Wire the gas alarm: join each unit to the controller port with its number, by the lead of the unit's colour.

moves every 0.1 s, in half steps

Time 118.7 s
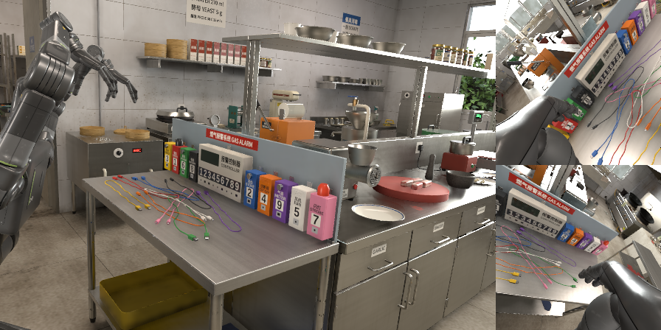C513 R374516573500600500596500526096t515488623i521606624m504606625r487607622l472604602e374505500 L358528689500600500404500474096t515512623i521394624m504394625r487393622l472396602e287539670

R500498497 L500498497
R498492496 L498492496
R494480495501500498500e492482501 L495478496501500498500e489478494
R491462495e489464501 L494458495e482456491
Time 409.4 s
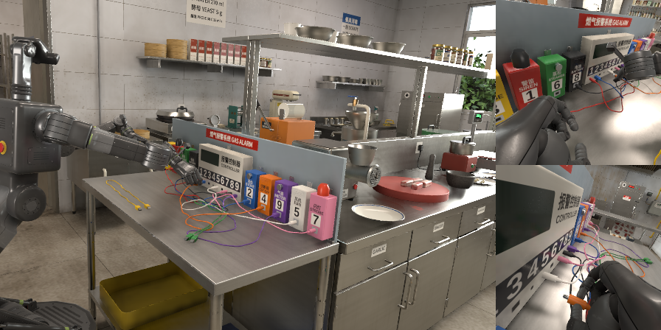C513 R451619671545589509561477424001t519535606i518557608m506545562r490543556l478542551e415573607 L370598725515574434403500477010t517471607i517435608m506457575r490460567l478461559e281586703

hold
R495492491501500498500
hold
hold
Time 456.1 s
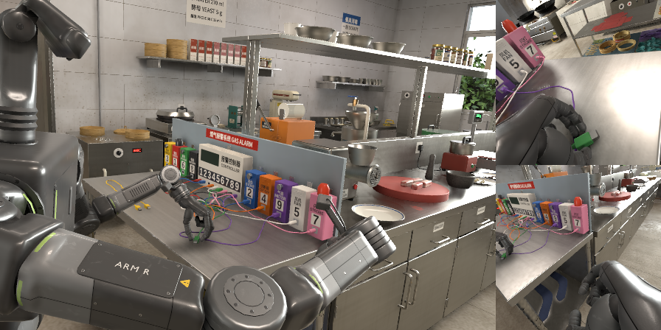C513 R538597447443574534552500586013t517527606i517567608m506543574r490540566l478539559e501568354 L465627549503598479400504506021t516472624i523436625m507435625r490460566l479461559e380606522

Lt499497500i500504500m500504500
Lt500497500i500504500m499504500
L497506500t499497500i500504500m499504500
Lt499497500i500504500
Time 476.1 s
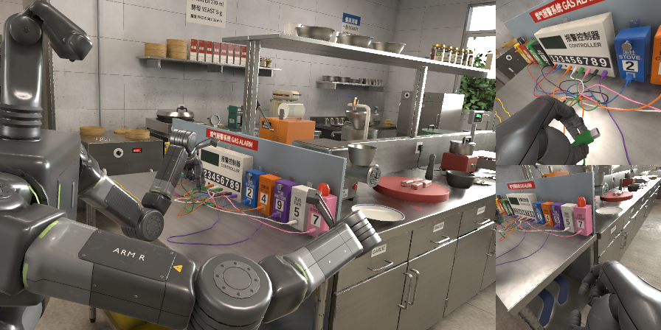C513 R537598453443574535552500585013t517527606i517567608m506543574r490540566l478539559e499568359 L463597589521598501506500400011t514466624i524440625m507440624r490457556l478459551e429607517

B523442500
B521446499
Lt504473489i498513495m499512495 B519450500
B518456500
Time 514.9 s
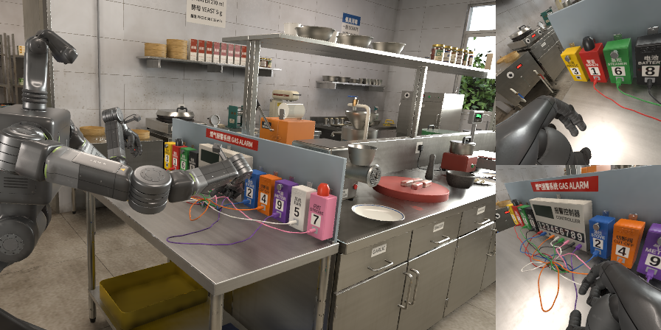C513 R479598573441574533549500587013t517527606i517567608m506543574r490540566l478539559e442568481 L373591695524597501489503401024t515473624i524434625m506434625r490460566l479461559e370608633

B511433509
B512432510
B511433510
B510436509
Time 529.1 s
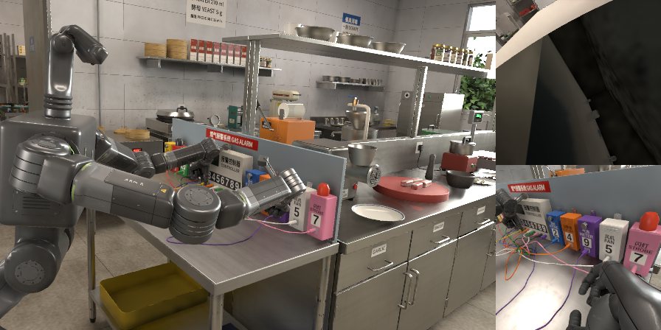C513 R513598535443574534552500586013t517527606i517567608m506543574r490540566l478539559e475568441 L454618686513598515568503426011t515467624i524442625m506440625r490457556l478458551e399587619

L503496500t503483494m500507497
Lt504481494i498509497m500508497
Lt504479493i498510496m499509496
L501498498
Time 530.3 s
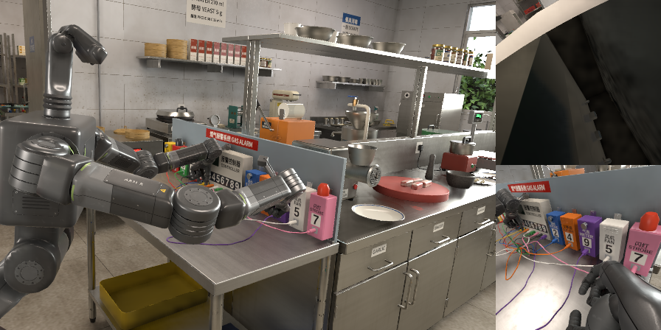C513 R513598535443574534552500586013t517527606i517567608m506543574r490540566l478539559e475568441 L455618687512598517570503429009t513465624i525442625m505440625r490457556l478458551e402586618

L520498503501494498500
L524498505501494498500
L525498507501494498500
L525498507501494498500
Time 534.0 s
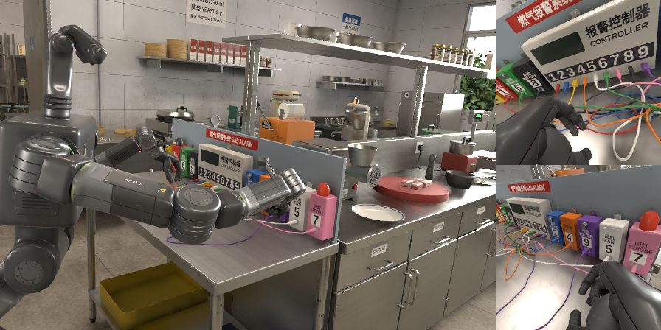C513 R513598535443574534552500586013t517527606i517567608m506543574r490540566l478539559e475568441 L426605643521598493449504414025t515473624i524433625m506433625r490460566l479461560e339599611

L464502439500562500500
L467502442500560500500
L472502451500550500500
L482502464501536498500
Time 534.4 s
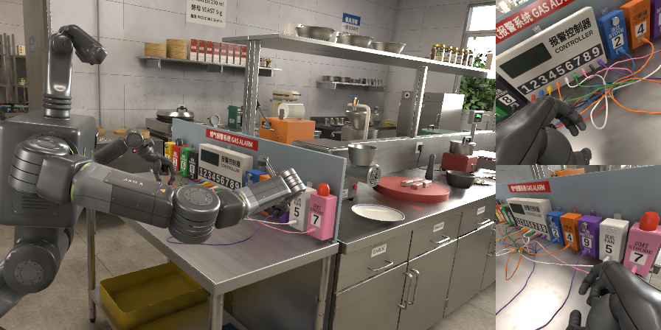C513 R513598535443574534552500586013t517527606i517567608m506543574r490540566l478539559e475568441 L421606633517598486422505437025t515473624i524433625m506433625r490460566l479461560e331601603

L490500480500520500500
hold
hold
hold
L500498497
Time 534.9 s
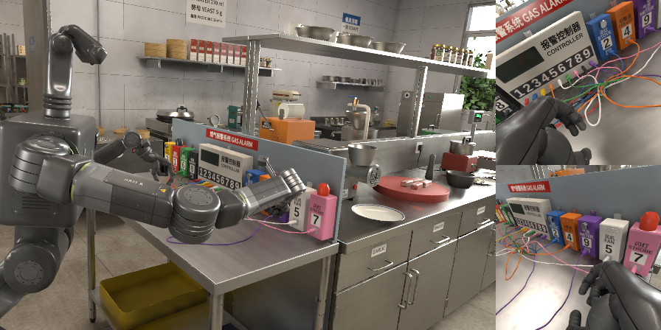C513 R513598535443574534552500586013t517527606i517567608m506543574r490540566l478539559e475568441 L420606631516598485419504442025t515473624i524433625m506433625r490460566l479461560e329601602

hold
L500500497
hold
R500498497
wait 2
B496500500
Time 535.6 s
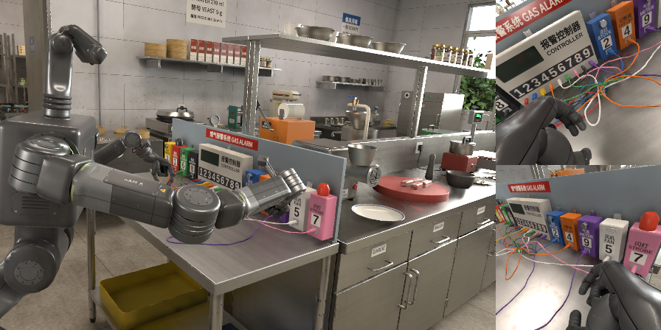C513 R513598535443574534552500586013t517527606i517567608m506543574r490540566l478539559e475568441 L420607631516598485419504442025t515473624i524433625m506433625r490460566l479461560e329602602

B484500500
B468499499
L491494495 B455499499
B448499499
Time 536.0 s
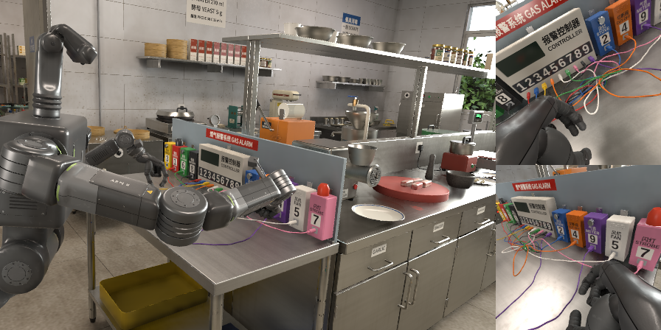C513 R503598532442574534552501586013t517527606i517567608m506543574r490540566l478539559e465568437 L410607628516598485418504442025t515473624i524433625m506433625r490460566l479461560e319602599

B450499499
B460499499
B476500500
hold
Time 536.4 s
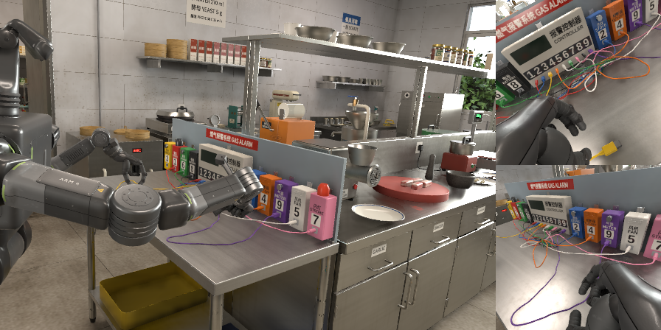C513 R484597527443575535552500585013t517527606i517567608m506543574r490540566l478539559e448568434 L392606624517597485418505442025t515473624i524433625m506433625r490460566l479461560e303602595

hold
hold
hold
hold
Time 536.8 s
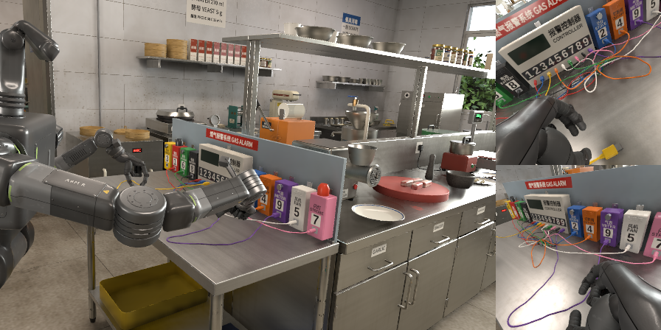C513 R487598528442574535552501585013t517527606i517567608m506543574r490540566l478539559e448568434 L394607624516598485418504442025t515473624i524433625m506433625r490460566l479461560e303602595

hold
hold
hold
hold
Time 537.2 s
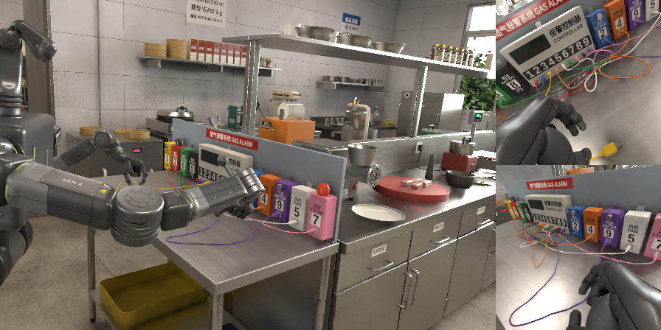C513 R486597527443574535552500585013t517527606i517567608m506543574r490540566l478539559e448568434 L393607624516598485418504442025t515473624i524433625m506433625r490460566l479461560e303602595

hold
hold
L502518491
L507540485
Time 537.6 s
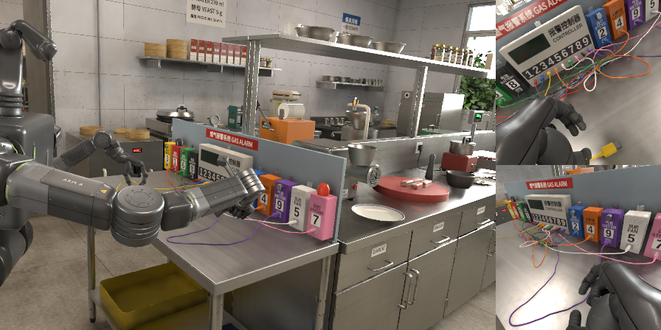C513 R486597527443574535552500585013t517527606i517567608m506543574r490540566l478539559e448568434 L394609623516598485418504442025t515473624i524433625m506433625r490460566l479461560e303602595

L511566476500498503500
L512572474
L510570477
L508558486
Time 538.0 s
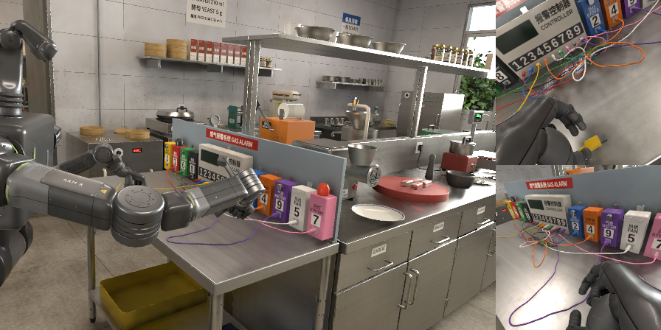C513 R486598527443574535552500585013t517527606i517567608m506543574r490540566l478539559e448568434 L396621620515598485419503442025t515473624i524433625m506433625r490460566l479461560e301606588

L503544492
L501534496
L500520497
hold
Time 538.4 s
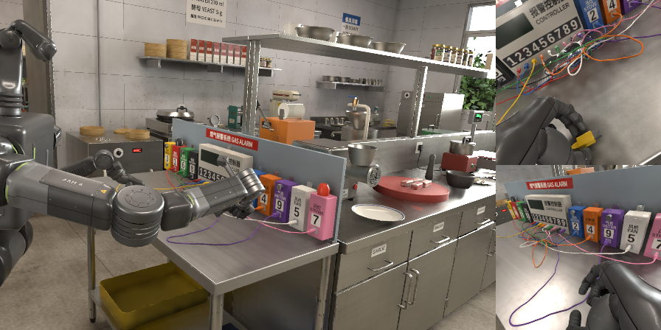C513 R486597527443574535552500585013t517527606i517567608m506543574r490540566l478539559e448568434 L396627619515598485419504442025t515473624i524433625m506434625r490460566l479461560e301608585

L500506497
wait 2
Lt500495500i500504500m500504500
hold
Li500504500m500504500
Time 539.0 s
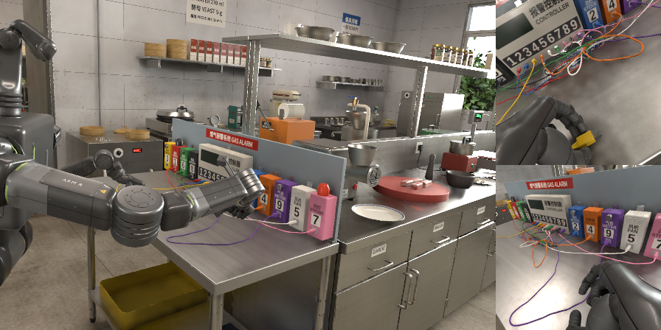C513 R486597527443574535552500585013t517527606i517567608m506543574r490540566l478539559e448568434 L396627619515598485419504442020t515472625i524436625m506436625r490460566l479461560e301608585

L501506498t500495500i500505500m500504500
Lt500495500m500504500
Lt500495500i500505500m500504501
Lt500499500i499500500m500501501
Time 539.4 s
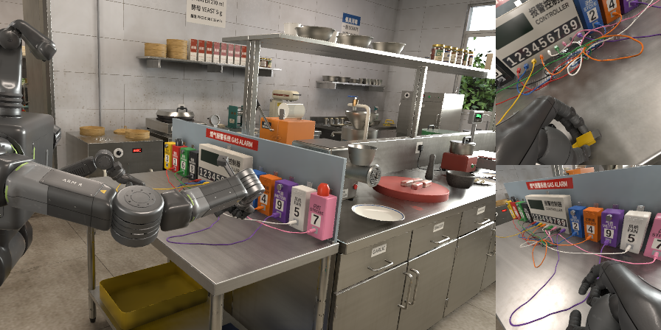C513 R486597527443574535552500585013t517527606i517567608m506543574r490540566l478539559e448568434 L396627619515598486419504442014t515469625i524440626m506440625r490460566l479461560e301608585

Lt501491497i499503499m500502499l500499499
Lt501483494i499506497m500505497r500500497l501500497
Lt502478492i499510496m499508496l501500497
Lt501480493r500500497l501500497
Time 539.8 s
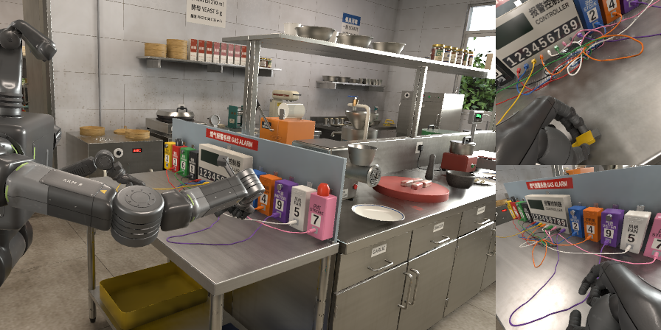C513 R486597527443574535552500585013t517527606i517567608m506543574r490540566l478539559e448568434 L397627619515598486419504442011t515467624i524441625m506440624r490460563l479461557e301608585

Li498510497r500500497l501500497
Lm500508497r500500497
L498506499r500500497l500500498
hold
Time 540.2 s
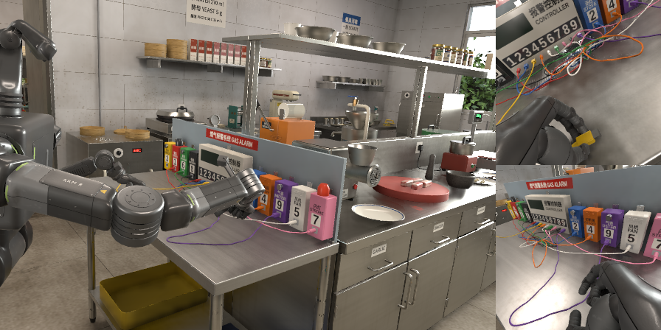C513 R486597527443574535552500585013t517527606i517567608m506543574r490540566l478539559e448568434 L397627619515598486419504442011t515466624i524441625m506441624r491461560l479461554e301608585

Lr500499498l500499498
L498494499
L498472499
L499446504500494500500r499499498l500499499
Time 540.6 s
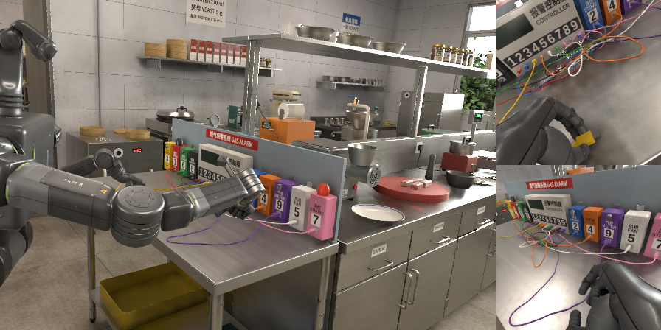C513 R486598528443574535552500585013t517527606i517567608m506543574r490540566l478539559e448568434 L396625619515598485419503442011t515466624i524441625m507440625r491460558l479460552e301608586

L496424515500484500500t502487496i499507498m499506498
L490428533500470500500r499499499
L483448552500456500500r500498499l500499499
L478472564497446500500
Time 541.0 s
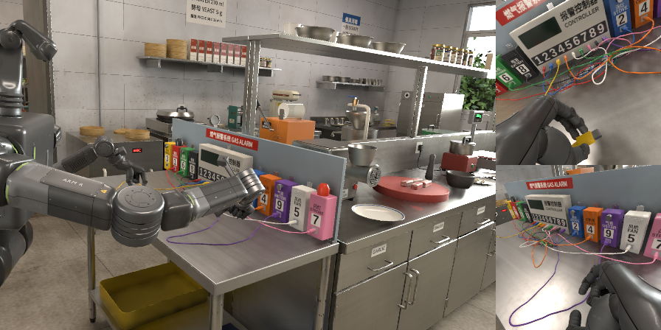C513 R486597527443574535552500585013t517527606i517567608m506543574r490540566l478539559e448568434 L394614626518598489433503426011t515467624i524441626m506440625r490458556l478458551e304606591

L478490569497442500500
L478496571499442502500
L478500571500442500500i498508497
L478498569500442500500
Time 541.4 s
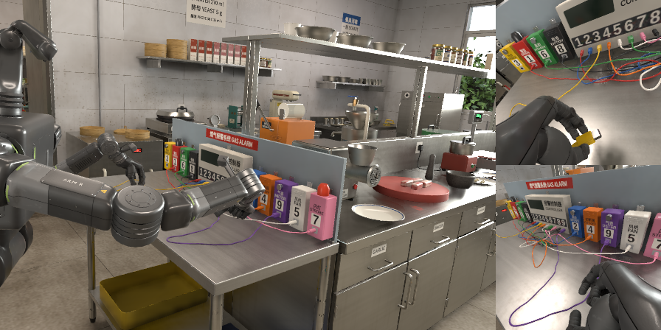C513 R486598527443574535552500585013t517527606i517567608m506543574r490540566l478539559e448568434 L391613639521598493461502408011t515467624i524441626m506440625r490457556l478458551e308607593

L478500569500440500500t502484495i498509497m500507497
L478500569499442502500t502482494m500508496
L479500570499442502500t502481493i498510496e532490530
L479500570499442502500t502484495i499508497m500507497
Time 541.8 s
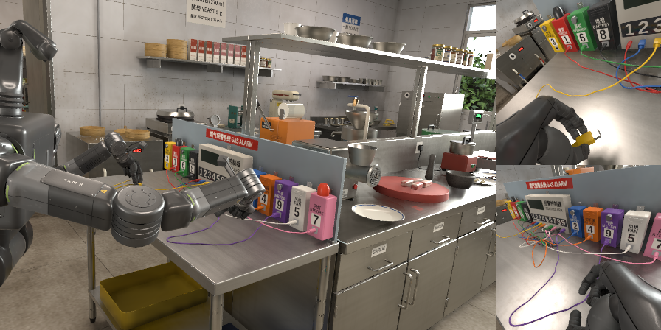C513 R486598527443574535552500585013t517527606i517567608m506543574r490540566l478539559e448568434 L386614654522598501504501400011t515467624i523441625m506441624r490457556l478458551e314607597

L479498570502440501500t502486496m500506498
L479498570500440500500t501487496i499507498m500505498
L479498570499442502500
L479498570499442502500t502485495i498508497m499507497
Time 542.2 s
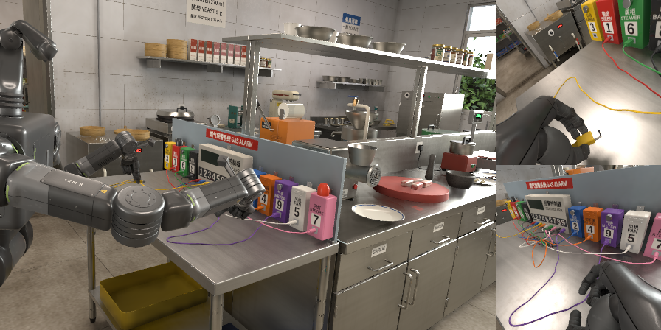C513 R486598527443574535552500585013t517527606i517567608m506543574r490540566l478539559e448568434 L382614668519598508541500409012t515467624i524441625m507440625r490457556l478458551e323604603

L479498567499444502500t502487496i499507497m499506497
L482498559500450500500t502485495i499508497m499507497e541474532
L485498546500460500500t502487496i499506498m500505498
L489498527502474501500
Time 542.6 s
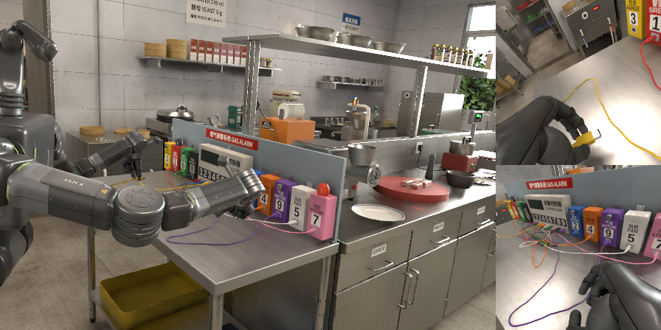C513 R486598527443574535552500585013t517527606i517567608m506543574r490540566l478539559e448568434 L379614679515598513567499426012t515467624i524441625m506441625r490457556l478458551e331600609

hold
Lt501487496
hold
hold
hold
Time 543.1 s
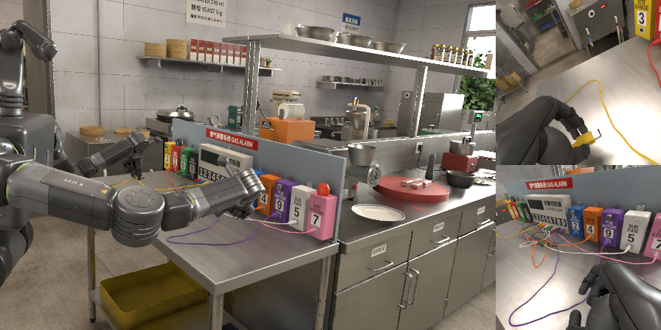C513 R486598527443574535552500585013t517527606i517567608m506543574r490540566l478539559e448568434 L379614680514598514569500428012t515467624i524441625m507440625r490457556l478458551e332599610

B499505499
B498513498
B496523497
L496502505 B495532495
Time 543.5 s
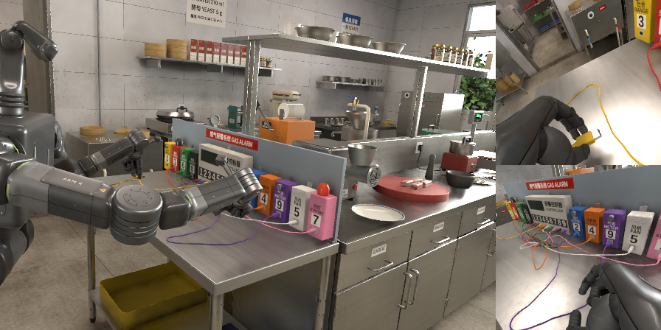C513 R484598532443574535553500585013t517527606i517567608m506543574r490540566l478539559e446568438 L378614685514598515569501428012t515467624i524441625m507440625r490457556l478458551e331599614

B494540494
L498500503 B493548492
B491553492
B491557491
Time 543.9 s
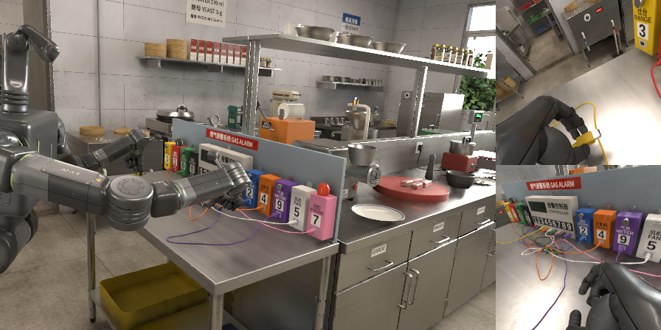C513 R477598548444574536554500584013t517527606i517567608m506543574r490540566l478539559e438568453 L374614704515598514567500426012t515467624i524441625m507440625r490457556l478458551e326599632

B490561491
B490563490
B490563490
B491561491
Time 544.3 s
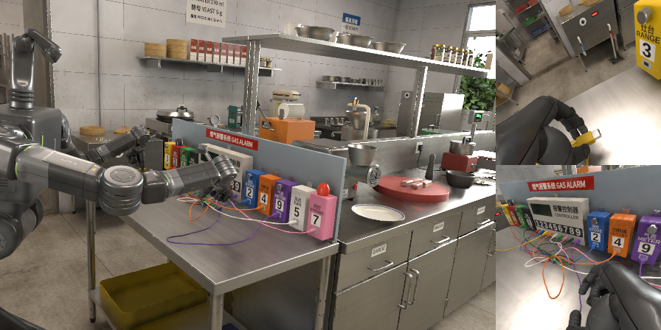C513 R470598566445574538557500582013t517527606i517567608m506543574r490540566l478539559e427568475 L371614725515598513565500424012t515467624i524441625m507440625r490457556l478458551e320599657

B491557492
Lm499506497 B492553492
B492547492
B494540493
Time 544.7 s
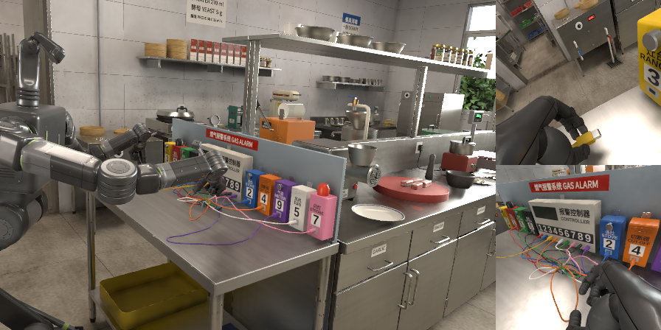C513 R463598584446574539558500581013t517527606i517567608m506543574r490540566l478539559e418568493 L368614745516598513564500423012t515467624i524441625m506441624r490457556l478458551e316599678

B495532495
B496523497
B498513498
hold
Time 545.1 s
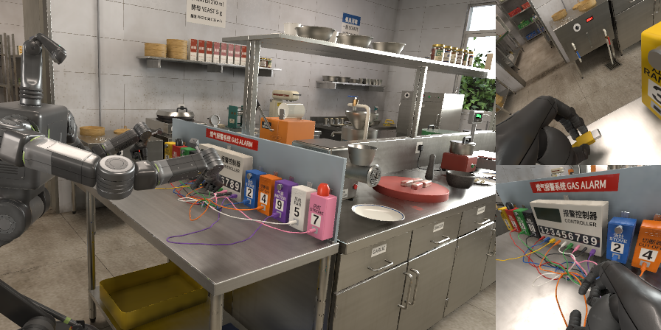C513 R460597593446574539559500580013t517527606i517567608m506543574r490540566l478539559e414568502 L367614755516598513563500422012t515467624i524441625m506441624r490457556l478458551e314599688

hold
hold
hold
hold
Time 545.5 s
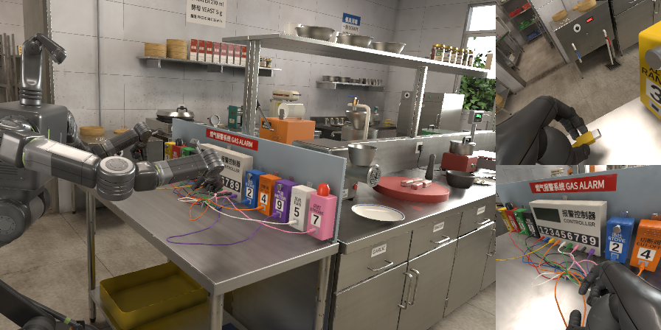C513 R460598592446574540559500580013t517527606i517567608m506543574r490540566l478539559e414568502 L367614754516598513563500422011t515467624i524441625m506441624r490457556l478458551e314599688

hold
hold
hold
hold
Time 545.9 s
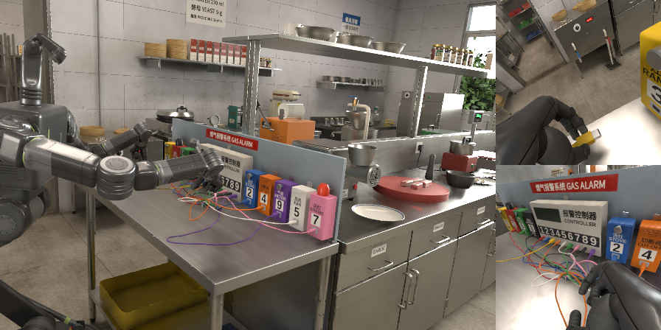C513 R460598592446574539559500580013t517527606i517567608m506543574r490540566l478539559e414568502 L367614754516598513563500422012t515467624i524441625m506441624r490457556l478458551e314599688

hold
hold
hold
L502498501
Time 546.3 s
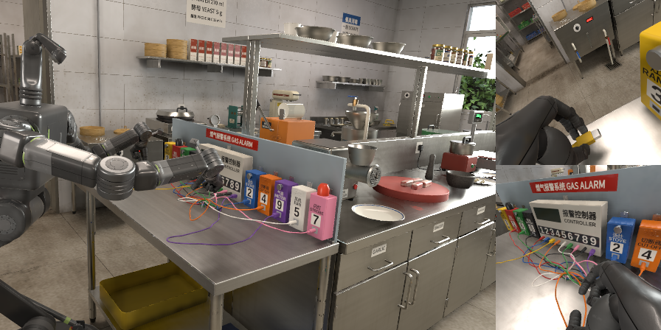C513 R460598592446574539559500580013t517527606i517567608m506543574r490540566l478539559e414568502 L367614754516598513563500422012t515467624i524441625m506441624r490457556l478458551e314599688

L517502511
R498498499 L536506525502500501500
L556510538504500501500
L567510547504500501500
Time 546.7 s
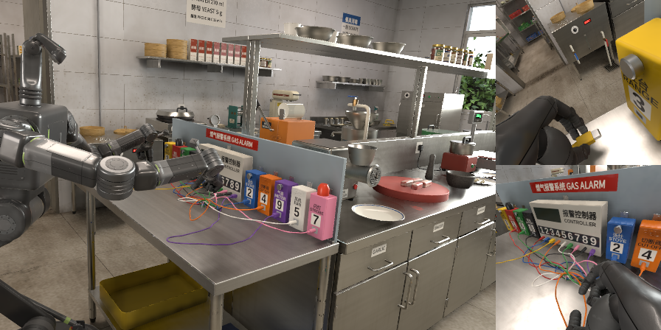C513 R460598592446574539559500580013t517527606i517567608m506543574r490540566l478539559e414568503 L375616760515598514563502422012t515467624i524441625m506441624r490457556l478458551e320596690

L561508542504500501500t501485495i499508497m500506497
L546504533t501483495i498509497m500507497
L524500518t502481494m500508497
Li498509497
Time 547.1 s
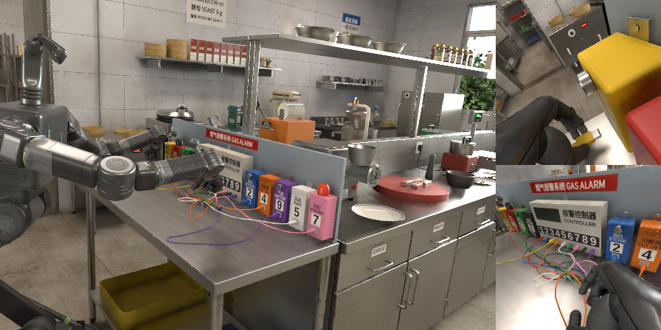C513 R460598593446574539559500580013t517527606i517567608m506543574r490540566l478539559e414568502 L382618766514598515563503422011t515467624i523441625m507441625r490457556l478458551e330592692

Lt501488496i499507497m499506497
hold
Li499507498
L504496501m500505498
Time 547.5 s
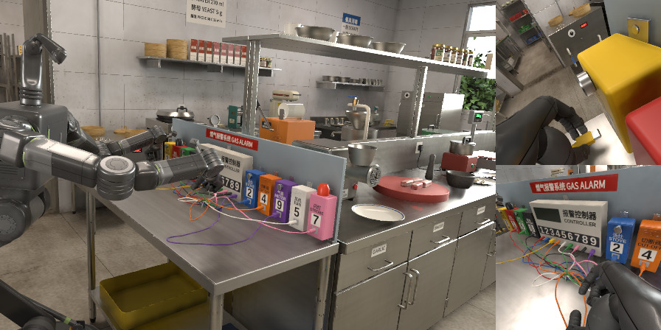C513 R460598592446574540559500580013t517527606i517567608m506543574r490540566l478539559e414568502 L383618766515598515563503422012t515467624i524441625m506441624r490457556l478458551e330592692

L514496508500498500500
L521496511
L520496513
L515496509
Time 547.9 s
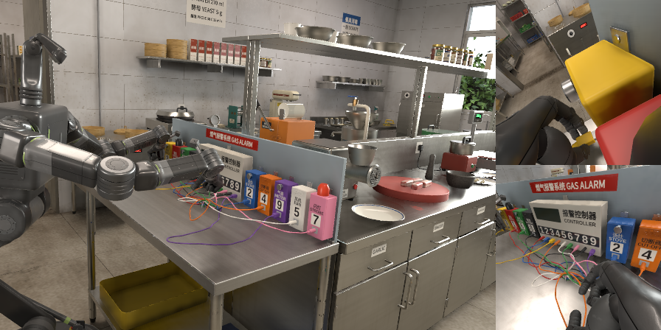C513 R460598592446574539559500580013t517527606i517567608m506543574r490540566l478539559e414568502 L386618768514598515563503423012t515467624i524441625m506441624r490457556l478458551e335590692

L510496507
L506496505
L506496505500500500500
hold
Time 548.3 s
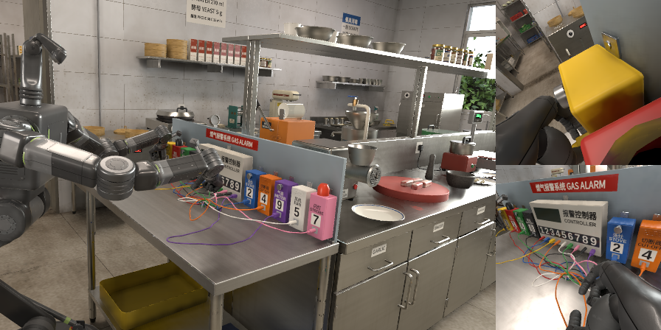C513 R460598592446574539559500580013t517527606i517567608m506543574r490540566l478539559e414568502 L388618770514598515564503423012t514467624i524441625m506441624r490457556l478458551e338589692

Lt502486496m499506498
L501498498t503484495i499508497m499507497
Lt503482494i498509497m500508497
Lt503481493m500508496
